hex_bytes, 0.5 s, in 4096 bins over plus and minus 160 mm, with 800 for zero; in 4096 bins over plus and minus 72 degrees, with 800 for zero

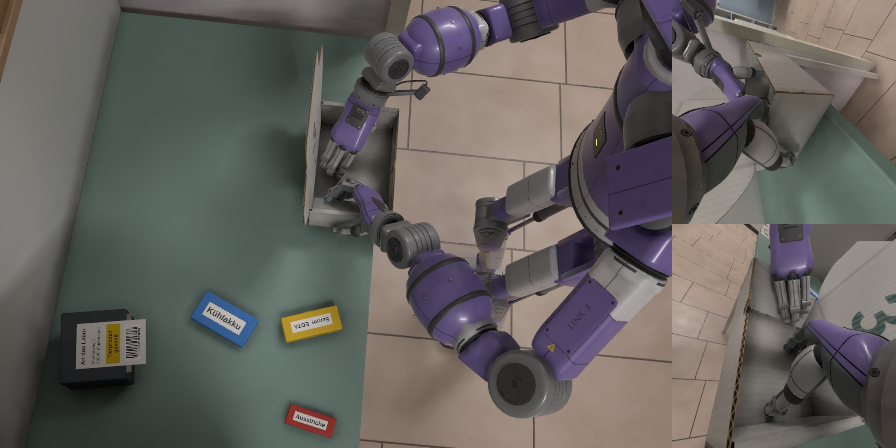R 106 1339 639, -7 100 3, -50 -1 -87, 90, tips 13 -7 124, 20 99 125, 3 99 125, -13 99 122. L 80 1317 490, -67 74 0, -8 -7 -99, 50, tips 15 -30 124, 20 -97 125, 4 -93 125, -13 -78 122. Base. Camera 1354, 5 94 34, 100 -6 0

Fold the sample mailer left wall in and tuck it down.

80080080080080080019180080080080080080080080080080080080080D83A80F8158027E98C98017F47F37FA84A8068008378007FF7DE803800800800
